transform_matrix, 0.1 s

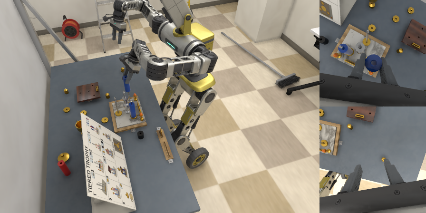R 286 -359 292, 29 5 -96, 17 -99 0, 50. L 384 -52 228, 50 -1 -86, -1 -100 0, 31. Base. Camera 735 944 1106, -34 -60 -73, -85 52 -4
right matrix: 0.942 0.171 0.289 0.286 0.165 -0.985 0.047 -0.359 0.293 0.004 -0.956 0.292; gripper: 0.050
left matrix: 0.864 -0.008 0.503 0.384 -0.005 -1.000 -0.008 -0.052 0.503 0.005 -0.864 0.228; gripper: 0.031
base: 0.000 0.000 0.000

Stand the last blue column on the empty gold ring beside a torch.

left matrix: 0.864 -0.008 0.503 0.384 -0.004 -1.000 -0.008 -0.052 0.503 0.005 -0.864 0.217; gripper: 0.021
